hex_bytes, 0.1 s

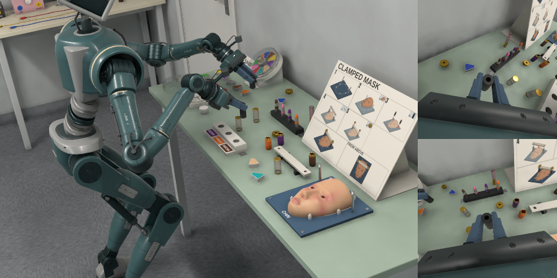R 19 895 1886, 74 61 29, 37 -1 -93, 20. L 70 900 2129, 69 62 -37, -48 0 -88, 21. Base. Camera 1024, -5 47 88, 99 11 0

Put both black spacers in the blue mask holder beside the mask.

800800800800800800FFE800800800800800800FFF7FA7DF800
